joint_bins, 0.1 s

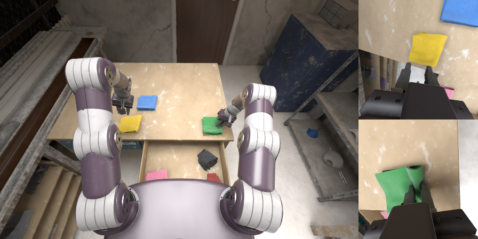R joints 14 76 -7 79 26 37 -30, 539 -249 841, 2 27 -96, -10 -96 -27, 17. L joints 7 57 -17 102 154 -36 -166, 530 301 990, 6 26 -96, 1 -96 -26, 35. Torso joints 785. Base. Head 0 55. Camera 15 0 1650, 57 0 -82, 0 -100 0

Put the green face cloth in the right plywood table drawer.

128 128 128 127 129 129 127 24 128 128 128 128 128 128 128 94 128 128 128 128 128 128
